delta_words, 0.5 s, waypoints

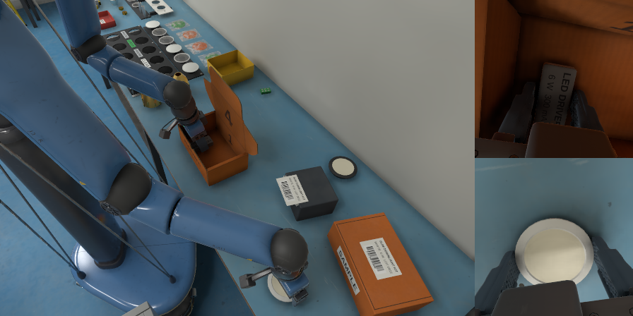R 118 759 240, 12 99 7, 49 0 -87, 87. L -121 756 689, 18 98 11, 49 0 -87, 44. Base. Camera 1578, 0 77 64, 100 0 0

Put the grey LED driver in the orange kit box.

R left 2 up 41 away 2 tipaway 0 close 3 L left 4 up 50 away 1 tipaway 0 open 16 B501500500
